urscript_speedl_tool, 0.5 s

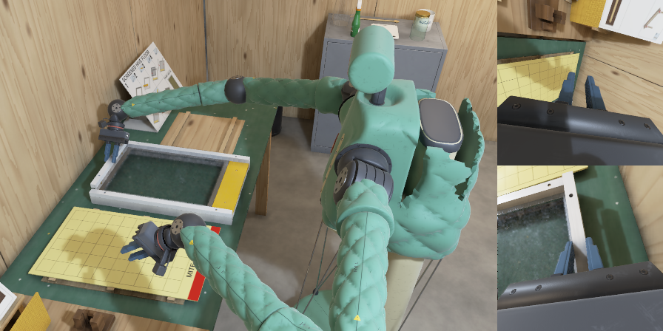R -547 1161 1495, -13 74 -66, -98 0 20, 21. L -298 939 809, -80 58 16, -57 -82 11, 20. Base. Camera 1244, 1 62 78, 100 -2 0

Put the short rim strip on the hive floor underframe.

speedl(in_tool([-0.007, -0.002, 0.007, 0.00, 0.00, 0.00]), a=5) # right
rq_move(231) # right
speedl(in_tool([0.000, 0.000, 0.000, 0.00, 0.00, 0.00]), a=5) # left
rq_move(209) # left
set_base([0.000, 0.000, 0.000])
